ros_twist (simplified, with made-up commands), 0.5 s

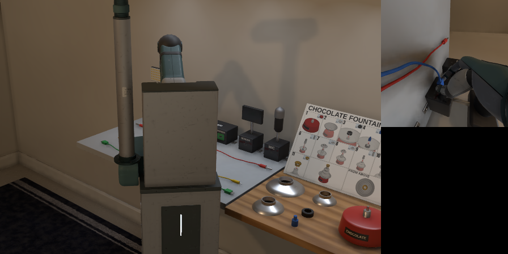R 710 -22 39, 53 -53 -66, 72 70 2, 4, tips 17 34 124, 18 63 125, 6 45 63. Base. Camera -1645 138 946, 92 -10 -37, -11 -99 1

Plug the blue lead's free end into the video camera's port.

twist: {linear: {x: 0.010, y: -0.009, z: -0.002}, angular: {x: 0.00, y: -0.01, z: -0.01}}
gripper: {position: 0.000}
thumb: {thumb_x: 0.000, thumb_y: 0.000, thumb_z: 0.000}
index: {index_x: 0.000, index_y: 0.000, index_z: 0.000}
middle: {middle_x: 0.000, middle_y: 0.000, middle_z: 0.000}
cmd_vel: {linear: {x: 0.000, y: 0.000}, angular: {z: -0.002}}
